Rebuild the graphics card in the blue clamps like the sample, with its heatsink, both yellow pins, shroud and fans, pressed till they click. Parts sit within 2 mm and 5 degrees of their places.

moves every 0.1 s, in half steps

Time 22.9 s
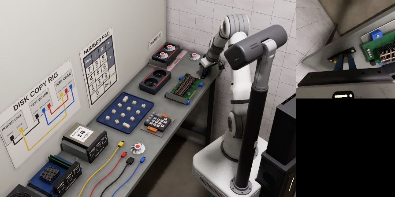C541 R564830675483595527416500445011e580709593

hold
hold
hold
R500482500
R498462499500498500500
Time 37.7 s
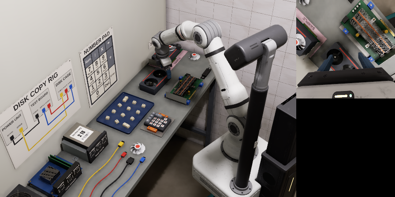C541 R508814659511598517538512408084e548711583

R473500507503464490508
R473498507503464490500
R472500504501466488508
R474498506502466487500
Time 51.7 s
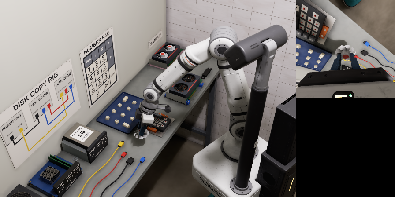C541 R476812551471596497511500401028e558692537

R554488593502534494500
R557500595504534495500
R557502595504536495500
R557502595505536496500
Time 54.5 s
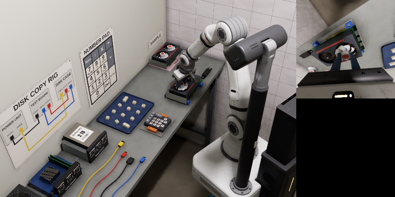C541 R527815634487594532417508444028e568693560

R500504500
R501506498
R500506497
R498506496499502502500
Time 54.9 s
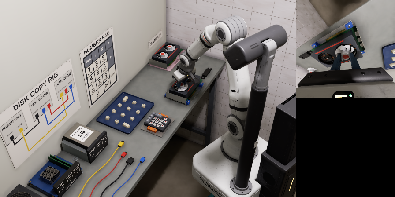C541 R527816634488594532417508444028e567694561

R498504496495512504500
R500504500491518506500
R502506501491516506500
R502506501491510506500
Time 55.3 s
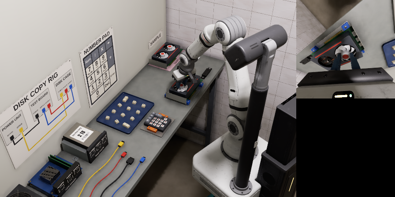C541 R527817634487595529413503451028e567694562

R500504500
R500500500499502502500
hold
hold
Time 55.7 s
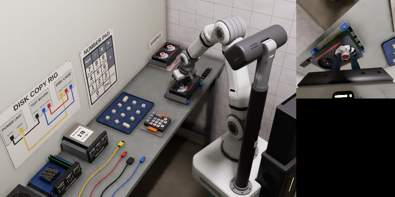C541 R527818634486595527411500455028e567695563

R500508500
R500516500
R500518500
R500522500
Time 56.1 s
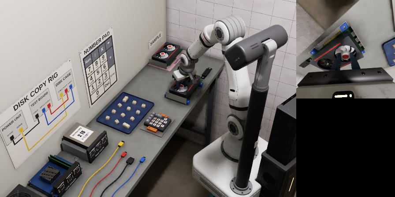C541 R527819634486595527411500455028e567695564

R500526500
R500522500
R500510500
R500496500
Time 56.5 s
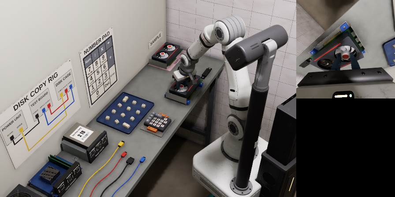C541 R527819634486595528411500455028e567695564

R500494500
hold
hold
R500496500500500500512
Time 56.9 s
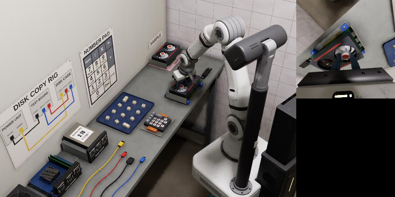C541 R527819634486595526411500455028e567695564

R500500500
hold
hold
hold
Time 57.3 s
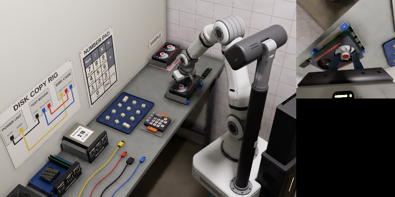C541 R527819634486595527411500455040e566695564

R502482501
R503464510500502500500
R512468538498514499500
R520486571498524499500
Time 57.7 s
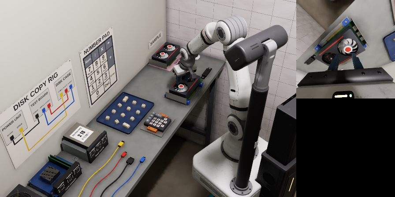C541 R529813639489596527408500461040e568694563

R525498595498530499500
R527500599498532499503
R530500598500532497500
R529500600501532498504
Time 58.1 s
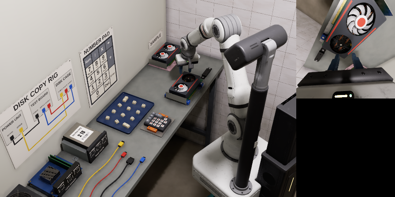C541 R535813661496596527401501483043e566700575

R529500600504532498500
R529500600504534498500
R529500600504534498500
R529500600504532498500
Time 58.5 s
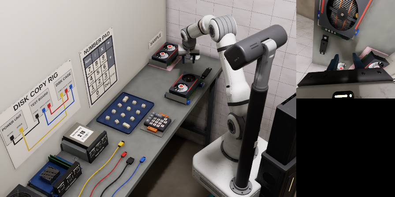C541 R541813680503596529400502505044e565708588

R532500599504532498500
R529500600506532499503
R529500600506532499500
R527500599507532500504
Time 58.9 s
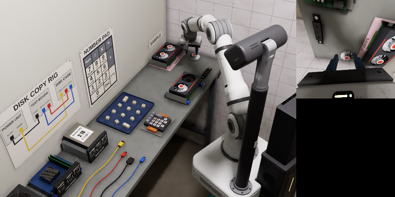C541 R547813701511595530404502529047e565720602

R527506596507530500500
R525514588508528499500
R519530566506522499500
R513544544506514499500
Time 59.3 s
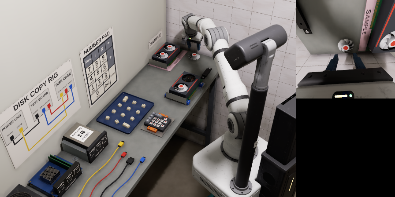C541 R553818720518594530413500550048e564736615

R506544522
R501534508
R500518500500500500500
R500508500
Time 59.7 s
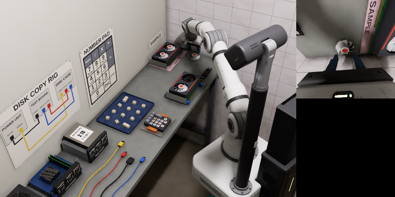C541 R554824722519593531414500551048e564742618

hold
hold
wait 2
R501512496
R500524493500500500495
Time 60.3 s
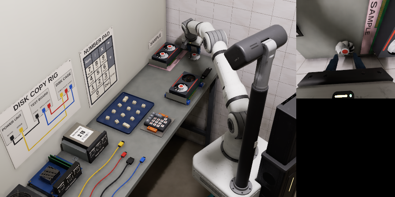C541 R554826722519593531414500551048e564742618

R499526494
R498518499500500500492
R500512500
R500508500
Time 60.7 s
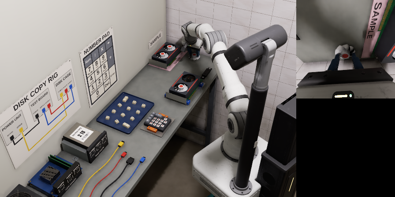C541 R554829722519593531414500551040e564743619

R501504498
hold
hold
R500500500500500500479
hold
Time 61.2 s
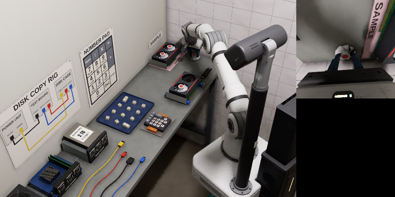C541 R554830722519593531414500551040e564744619

hold
hold
hold
hold
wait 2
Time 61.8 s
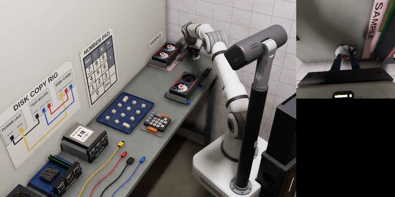C541 R554830722519593531414500551028e564744619

R500482500
R500462497
R498438489500496500500
R496426475500490500500
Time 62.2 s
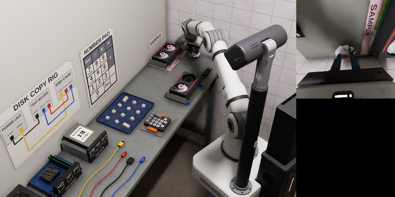C541 R553823721518593532413500550028e564739616

R489428450497480500500
R486444428497470500500
R484466417498466499500
R483484414498466499500
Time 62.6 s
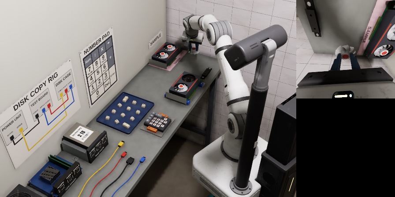C541 R551811709513593534406500535028e566722604

R482496413498464499500
R482500413498464499500
R482498413500464500500
R483498414501464498500
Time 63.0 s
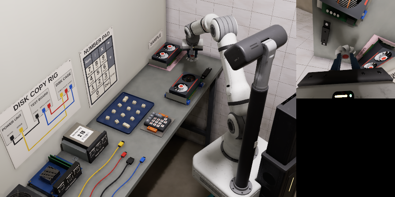C541 R546810688503593536400502505028e567709590

R482498413501466498500
R482500413502466497500
R483500414502464497500
R483498414504464498500
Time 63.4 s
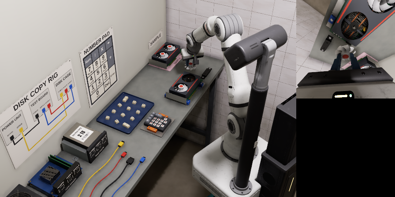C541 R542810669496592538402504479028e569700577

R483500418504468498500
R485504425504470498500
R489514450503480500500
R494524474501490498500
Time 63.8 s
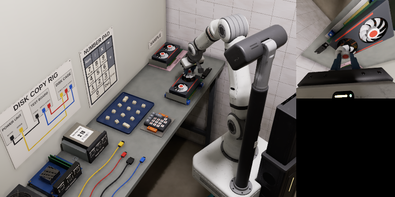C541 R539811654489591540409507459028e571696568

R497520490
R498508499
hold
hold
